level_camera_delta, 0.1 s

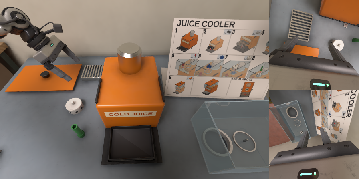R 340 96 252, 0 99 16, -2 -16 99, 40. L -260 341 392, 47 88 1, 2 0 -100, 108. Base. Head 0 51. Camera 443, 0 78 63, 100 0 0

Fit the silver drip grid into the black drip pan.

R500500500 L482516546500500500500 B500500500
